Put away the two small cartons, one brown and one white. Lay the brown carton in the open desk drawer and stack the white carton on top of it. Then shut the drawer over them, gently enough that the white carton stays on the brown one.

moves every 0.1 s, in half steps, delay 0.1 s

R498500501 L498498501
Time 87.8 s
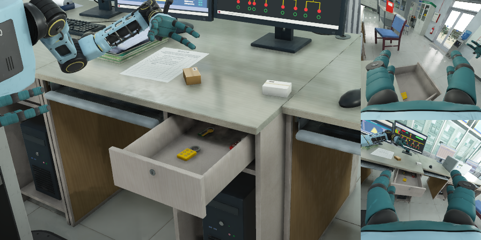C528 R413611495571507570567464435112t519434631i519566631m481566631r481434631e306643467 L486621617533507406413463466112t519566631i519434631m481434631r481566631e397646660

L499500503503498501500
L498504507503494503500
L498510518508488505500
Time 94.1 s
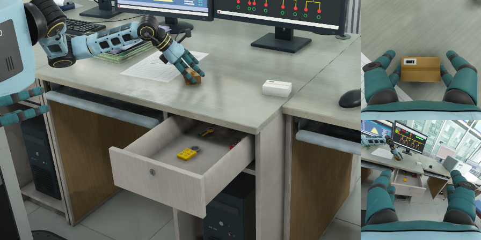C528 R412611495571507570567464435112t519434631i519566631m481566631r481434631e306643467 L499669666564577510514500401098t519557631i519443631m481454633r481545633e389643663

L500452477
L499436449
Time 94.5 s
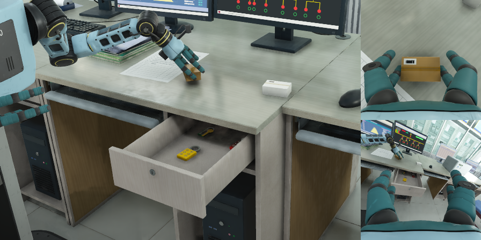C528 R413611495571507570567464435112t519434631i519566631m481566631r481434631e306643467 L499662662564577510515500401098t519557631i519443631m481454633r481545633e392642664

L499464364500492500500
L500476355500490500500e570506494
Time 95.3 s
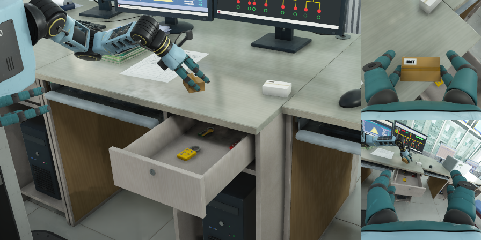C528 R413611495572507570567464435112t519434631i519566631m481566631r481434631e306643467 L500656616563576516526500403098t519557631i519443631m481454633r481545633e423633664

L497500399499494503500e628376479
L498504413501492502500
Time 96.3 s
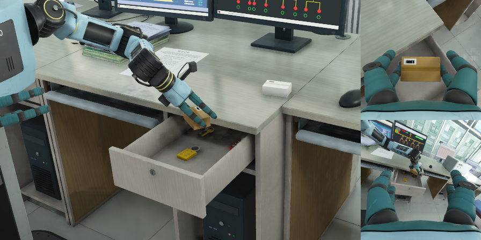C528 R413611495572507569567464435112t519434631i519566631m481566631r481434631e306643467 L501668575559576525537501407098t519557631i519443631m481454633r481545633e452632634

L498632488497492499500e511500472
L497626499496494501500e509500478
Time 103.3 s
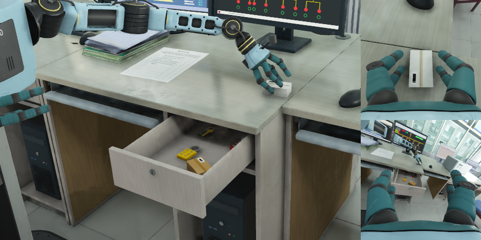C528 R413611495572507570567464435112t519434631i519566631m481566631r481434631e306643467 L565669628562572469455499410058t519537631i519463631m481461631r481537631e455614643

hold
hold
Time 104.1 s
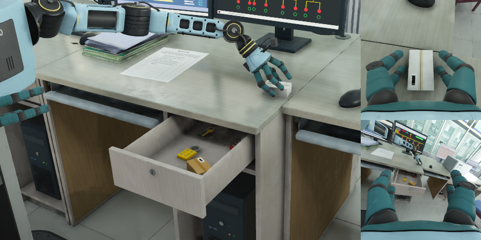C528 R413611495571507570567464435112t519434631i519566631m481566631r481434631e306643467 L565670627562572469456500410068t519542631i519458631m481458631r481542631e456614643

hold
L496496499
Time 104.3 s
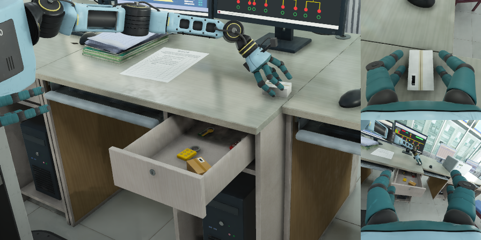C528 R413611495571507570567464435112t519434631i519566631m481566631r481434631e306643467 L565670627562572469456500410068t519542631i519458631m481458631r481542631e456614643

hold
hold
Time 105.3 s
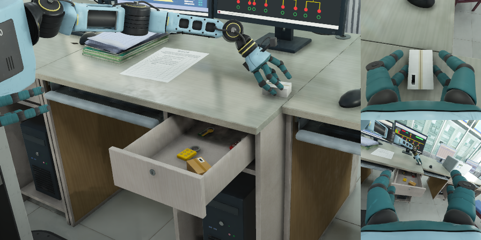C528 R413611495571507570567464435112t519434631i519566631m481566631r481434631e306643467 L565669627562572469456500410068t519542631i519458631m481469634r481531634e455614643

hold
hold
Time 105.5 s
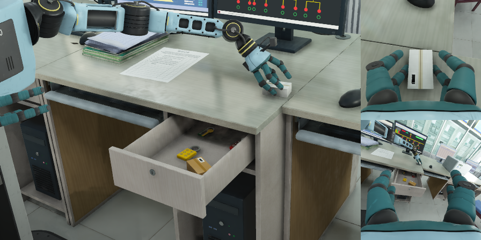C528 R412611495571507570567464435112t519434631i519566631m481566631r481434631e306643467 L565669627562572469456500410068t519542631i519458631m481469635r481530635e455614643

L499488498
L497474497
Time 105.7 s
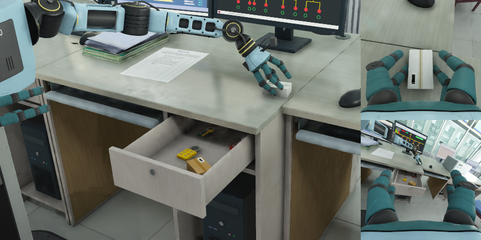C528 R413611495571507570567464435112t519434631i519566631m481566631r481434631e306643467 L565669627562572469456500410068t519542631i519458631m481469635r481530635e455614643

L481450483
L460432468
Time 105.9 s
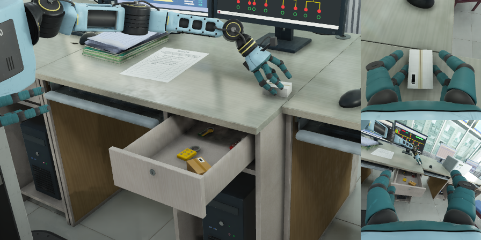C528 R413611495571507570567464435112t519434631i519566631m481566631r481434631e306643467 L565668627562572469456500410068t519542631i519458631m481469635r481530635e455612645

L431432444500508500500
L409446425500516500500
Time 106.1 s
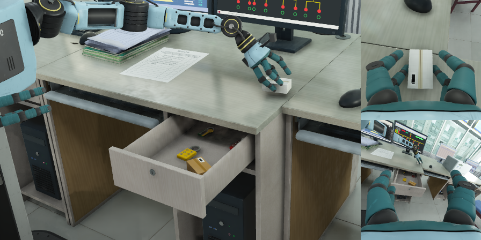C528 R413611495571507570567464435112t519434631i519566631m481566631r481434631e306643467 L562662624562572469456500410068t519542631i519458631m481469635r481530635e451608652

L394464413500524500500
L387478405500528500500
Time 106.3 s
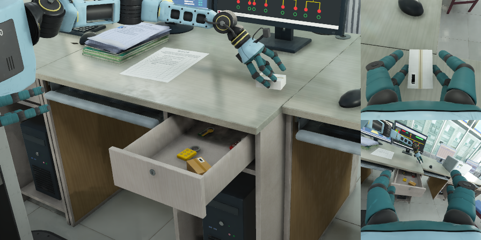C528 R413611495571507570567464435112t519434631i519566631m481566631r481434631e306643467 L555658618561572467452501412068t519542631i519458631m481469635r481530635e447604657

L385488401498530501500
L383494400498532501500
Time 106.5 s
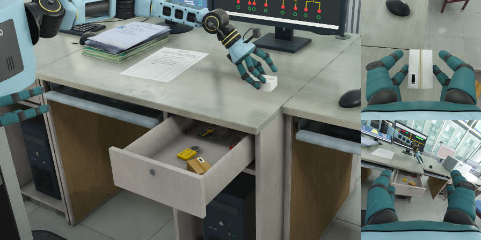C528 R413611495571507570567464435112t519434631i519566631m481566631r481434631e306643467 L546656611559572463446501416068t519542631i519458631m481469635r481530635e444601661

L383496400499532503500
L383498402499532503500
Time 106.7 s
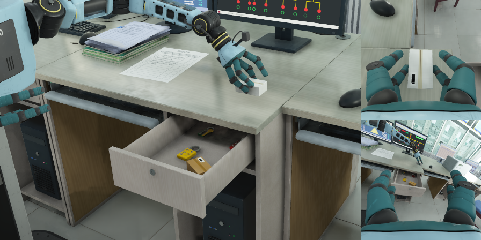C528 R413611495571507570567464435112t519434631i519566631m481566631r481434631e306643467 L537656603556572458439501421068t519542631i519458631m481469635r481530635e441599663

L385500401499532503500
L385502401498530501500
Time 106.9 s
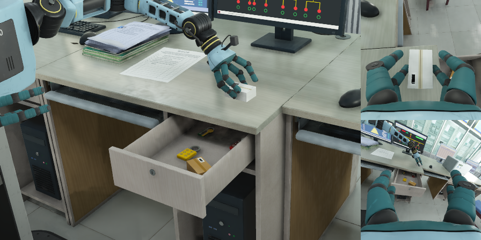C528 R413611495571507570567464435112t519434631i519566631m481566631r481434631e306643467 L528656595552572454433501426068t519542631i519458631m481469635r481530635e440597665

L385508401500530500500
L388518403500530500500
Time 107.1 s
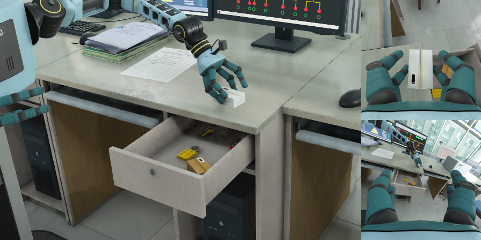C528 R413611495571507570567464435112t519434631i519566631m481566631r481434631e306643467 L519657587548572449427501432068t519542631i519458631m481469635r481530635e439597665

L394538407501532502500
L403560416499532503500
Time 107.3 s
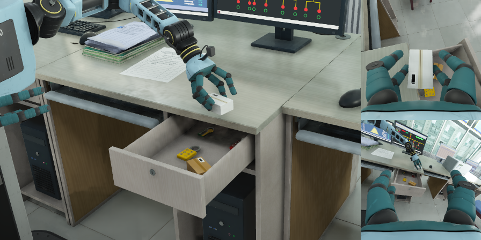C528 R413611495571507570567464435112t519434631i519566631m481566631r481434631e306643467 L511658579544572446422501438068t519542631i519458631m481469635r481530635e440597665

L429592439499532503500
L457614465498530501500
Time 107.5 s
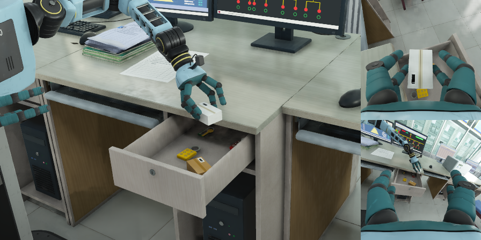C528 R413611495571507570567464435112t519434631i519566631m481566631r481434631e306643467 L503663572539572442417500445068t519542631i519458631m481469635r481530635e442600663

L480624486500526500500
L492618496500520500500e524544472
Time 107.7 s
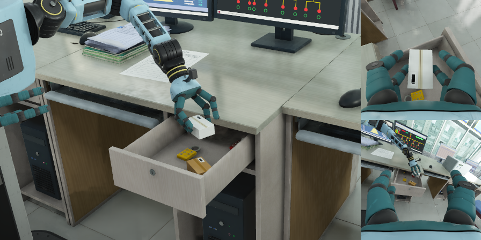C528 R413611495571507570567464435112t519434631i519566631m481566631r481434631e306643467 L500673569533572439412500452068t519542631i519458631m481469635r481530635e444604661

L496592501
L499562503
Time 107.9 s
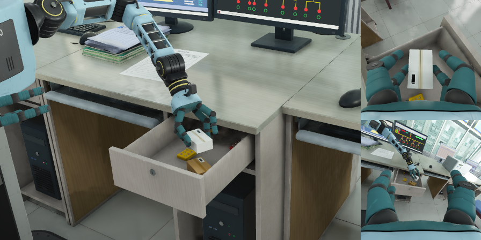C528 R413611495572507570567464435112t519434631i519566631m481566631r481434631e306643467 L499683568530572437410500457068t519542631i519458631m481469635r481530635e445608659

L497534503
hold
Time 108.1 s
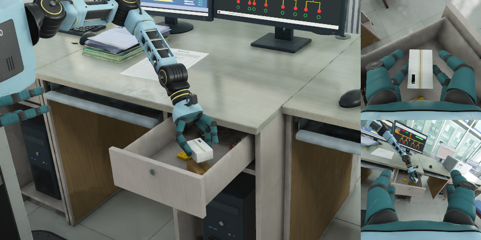C528 R413611495572507570567464435112t519434631i519566631m481566631r481434631e306643467 L499688568529572437409500458068t519542631i519458631m481469635r481530635e446609657

hold
L498500501
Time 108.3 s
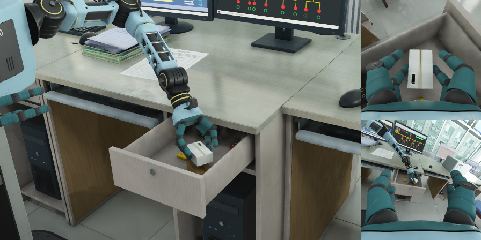C528 R413611495571507570567464435112t519434631i519566631m481566631r481434631e306643467 L499689569529572437409500458068t519542631i519458631m481469635r481530635e446609657

hold
hold
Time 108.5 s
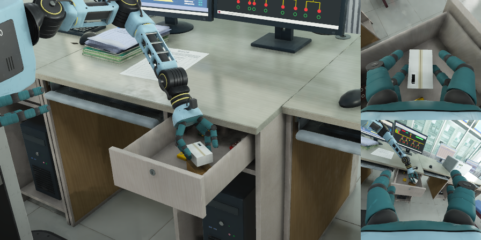C528 R413611495571507570567464435112t519434631i519566631m481566631r481434631e306643467 L499689569529572437409500458068t519542631i519458631m481469635r481530635e446610657

hold
hold
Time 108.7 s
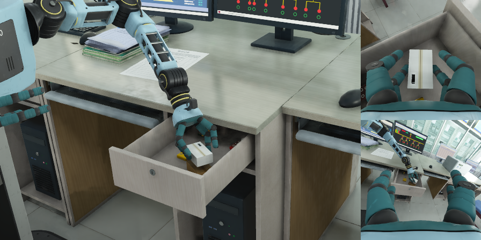C528 R413611495571507570567464435112t519434631i519566631m481566631r481434631e306643467 L499689569529572437409500458068t519542631i519458631m481469635r481530635e446610657

L500498500
hold
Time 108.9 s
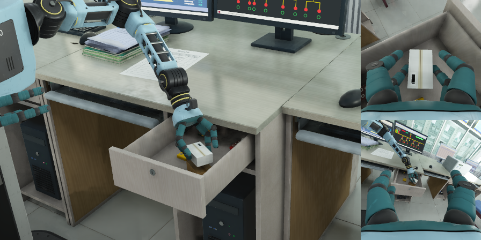C528 R413611495571507570567464435112t519434631i519566631m481566631r481434631e306643467 L499689569529572437409500458068t519542631i519458631m481469635r481530635e446610657

hold
hold
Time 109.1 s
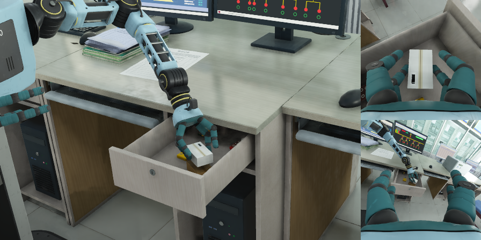C528 R413611495571507570567464435112t519434631i519566631m481566631r481434631e306643467 L500689569529572437409500458068t519542631i519458631m481469635r481530635e446610657

hold
L498506501
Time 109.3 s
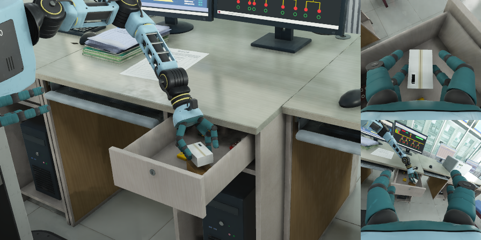C528 R413611495571507570567464435112t519434631i519566631m481566631r481434631e306643467 L500689569529572437409500458068t519542631i519458631m481469635r481530635e446610657

L498516501
L496526501
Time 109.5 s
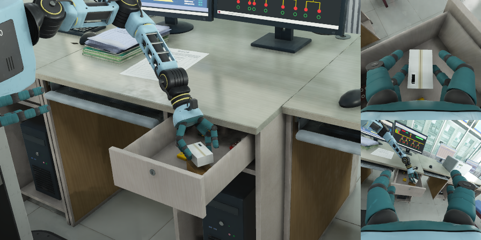C528 R413611495571507570567464435112t519434631i519566631m481566631r481434631e306643467 L500690569529572437409500458068t519542631i519458631m481469635r481530635e447610657

L497530503
L497526503
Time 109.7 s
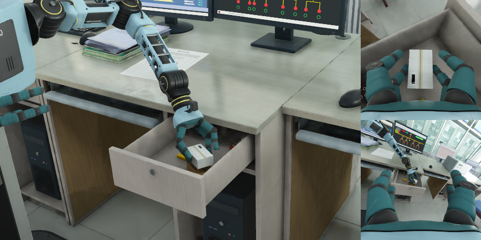C528 R413611495571507570567464435112t519434631i519566631m481566631r481434631e306643467 L499692569529572437409500458068t519542631i519458631m481469635r481530635e447611656

L498520501
hold
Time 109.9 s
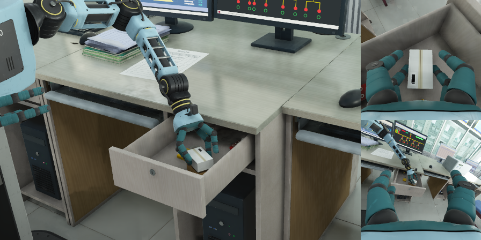C528 R413611495571507570567464435112t519434631i519566631m481566631r481434631e306643467 L499695569529572437409500458068t519542631i519458631m481469635r481530635e447612656

hold
hold
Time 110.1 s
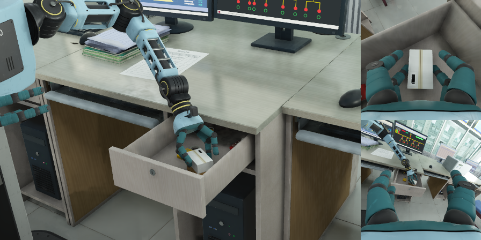C528 R412611495571507570567464435112t519434631i519566631m481566631r481434631e306643467 L499695569529572437409500458068t519542631i519458631m481469635r481530635e447612655

hold
Lm500485500r500514500
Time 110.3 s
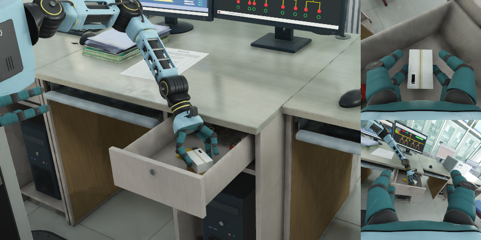C528 R412611495571507570567464435112t519434631i519566631m481566631r481434631e306643467 L499695569529572437409500458068t519542631i519458631m481469635r481530635e447612655

Lm500481499r500519499
Lm500481499r500519499
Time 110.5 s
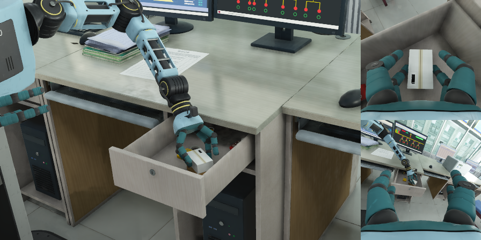C528 R413611495571507570567464435112t519434631i519566631m481566631r481434631e306643467 L499696569529572437409500458068t519542631i519458631m481464635r481535635e447613655

L498500501m500492498r500509498
Lm500499498r500500498
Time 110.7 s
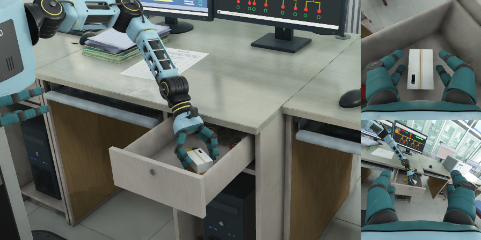C528 R413611495571507570567464435112t519434631i519566631m481566631r481434631e306643467 L499696569529572437409500458068t519542631i519458631m481452634r481547634e447613655

Lm500501498r500498498
Lm500502498r500497498
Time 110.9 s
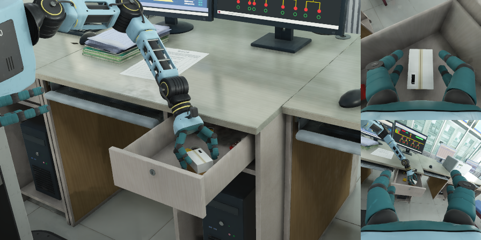C528 R413611495571507570567464435112t519434631i519566631m481566631r481434631e306643467 L499696569529572437409500458068t519542631i519458631m481452633r481547633e447613655

Lm500504499r500497499
Lm500504499
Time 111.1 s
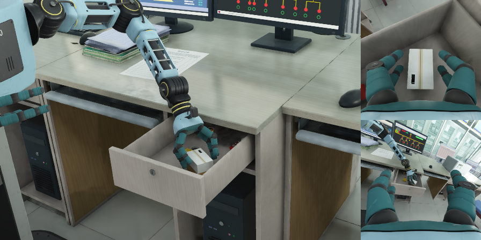C528 R413611495571507570567464435112t519434631i519566631m481566631r481434631e306643467 L499696569529572437409500458068t519542631i519458631m481453632r481545632e447613655

Lm500503499
hold
